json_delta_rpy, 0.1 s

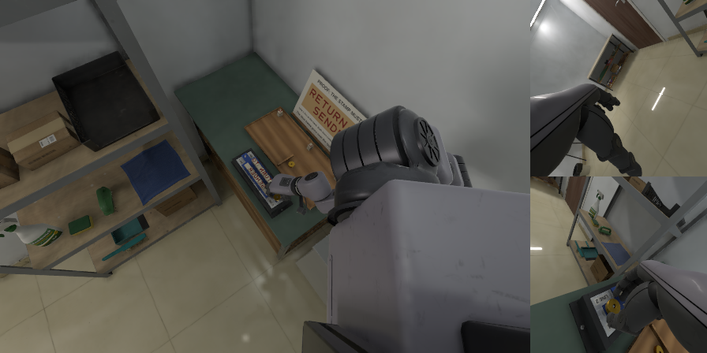R 157 -373 871, 4 -2 -100, 96 -27 4, 30, tips 15 24 124, 22 69 125, 5 69 125, -11 40 62, -27 38 57. L 276 279 932, -1 34 -94, -92 -37 -12, 96, tips 15 12 123, 26 -105 124, 5 -106 125, -16 -106 122, -40 -102 103. Base. Head -83 66. Camera 167 -60 1751, 5 -41 -91, -99 -12 0

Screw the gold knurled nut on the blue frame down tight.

{"right": {"position": {"x": -0.2, "y": -0.2, "z": 1.1}, "rotation": {"roll": 0.0, "pitch": 0.2, "yaw": 4.8}}}
